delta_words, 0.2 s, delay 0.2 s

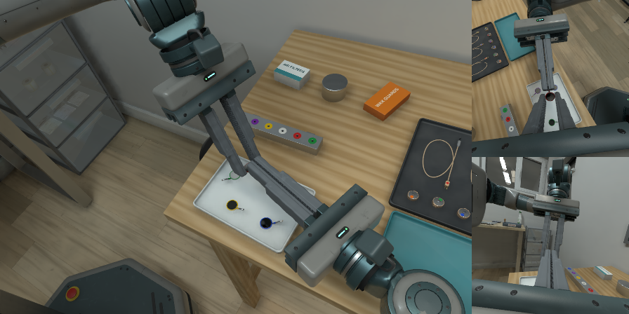R -30 424 279, -64 0 77, 77 0 64, 2. L -51 437 303, 27 91 -33, -76 -1 -65, 21. Camera 572, -12 81 58, 99 15 0

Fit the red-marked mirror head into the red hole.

R right 0 tipaway 0 close 2 L near 1 open 10
